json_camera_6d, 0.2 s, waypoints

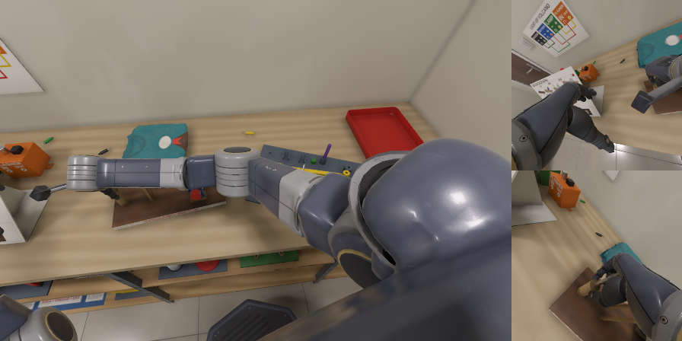R -420 61 672, -6 62 78, -50 -70 51, 11, tips 13 28 125, 17 64 126, 7 44 70, -10 41 63, -21 40 56. L -526 76 460, 0 60 80, 57 66 -49, 96, tips 15 12 123, 21 -106 124, 4 -106 125, -13 -107 122, -28 -104 102. Base. Camera 674, 0 -60 -80
{"right": {"position": [-0.420, 0.061, 0.672], "rotation": [-0.863, 0.358, -0.356, -0.501, -0.697, 0.513], "gripper": 0.011, "thumb": [0.013, 0.028, 0.125], "index": [0.017, 0.064, 0.126], "middle": [0.007, 0.044, 0.070], "ring": [-0.010, 0.041, 0.063], "little": [-0.021, 0.040, 0.056]}, "left": {"position": [-0.526, 0.076, 0.460], "rotation": [0.819, -0.459, 0.345, 0.574, 0.656, -0.490], "gripper": 0.096, "thumb": [0.015, 0.012, 0.123], "index": [0.021, -0.106, 0.124], "middle": [0.004, -0.106, 0.125], "ring": [-0.013, -0.107, 0.122], "little": [-0.028, -0.104, 0.102]}, "base": [0.000, 0.000, 0.000]}

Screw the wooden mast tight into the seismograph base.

{"right": {"position": [-0.420, 0.062, 0.672], "rotation": [-0.864, 0.358, -0.355, -0.500, -0.696, 0.515], "gripper": 0.000, "thumb": [0.017, 0.027, 0.125], "index": [0.015, 0.066, 0.126], "middle": [0.007, 0.044, 0.069], "ring": [-0.010, 0.041, 0.064], "little": [-0.021, 0.040, 0.056]}, "left": {"position": [-0.526, 0.076, 0.460], "rotation": [0.819, -0.459, 0.345, 0.574, 0.656, -0.490], "gripper": 0.096, "thumb": [0.015, 0.012, 0.123], "index": [0.021, -0.106, 0.124], "middle": [0.004, -0.106, 0.125], "ring": [-0.013, -0.107, 0.122], "little": [-0.028, -0.104, 0.102]}, "base": [0.000, 0.000, 0.000]}
